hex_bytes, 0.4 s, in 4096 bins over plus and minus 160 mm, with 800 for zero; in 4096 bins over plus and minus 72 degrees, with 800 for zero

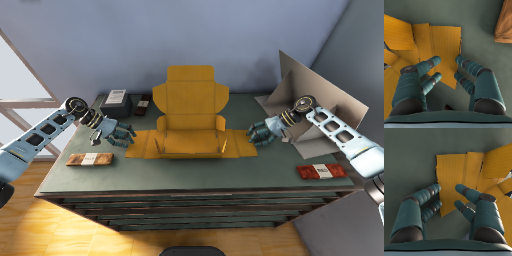R 264 522 406, -62 79 -1, -78 -62 -2, 25, tips 19 -21 131, 19 21 131, -19 21 131, -19 -21 131. L -268 523 400, 62 79 1, -79 62 -1, 25, tips 19 21 131, 19 -21 131, -19 -21 131, -19 21 131. Base. Head 0 48. Camera 1363, 0 74 67, 100 0 0

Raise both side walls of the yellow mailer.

80C846836800800800C878008008008007EC8008007EC7FA8008128078007BC835800800800C5B800800800800800800800800800800800800800800800800800
